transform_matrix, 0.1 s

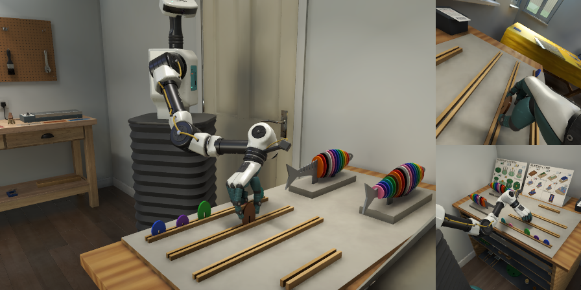R 424 -606 56, 17 -15 -97, -60 -80 2, 26, tips 15 18 124, 15 75 125, 7 44 70, -9 40 62, -21 39 56. Base. Camera 565 -1468 439, -25 94 -22, 97 25 -1
matrix: 0.785 -0.596 0.167 0.424 -0.578 -0.802 -0.150 -0.606 0.223 0.022 -0.975 0.056; gripper: 0.026; thumb: 0.015 0.018 0.124; index: 0.015 0.075 0.125; middle: 0.007 0.044 0.070; ring: -0.009 0.040 0.062; little: -0.021 0.039 0.056
base: 0.000 0.000 0.000

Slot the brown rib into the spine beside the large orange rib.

matrix: 0.785 -0.596 0.166 0.424 -0.578 -0.802 -0.150 -0.606 0.222 0.022 -0.975 0.071; gripper: 0.012; thumb: 0.015 0.031 0.122; index: 0.016 0.064 0.124; middle: 0.007 0.044 0.067; ring: -0.009 0.040 0.059; little: -0.021 0.039 0.054
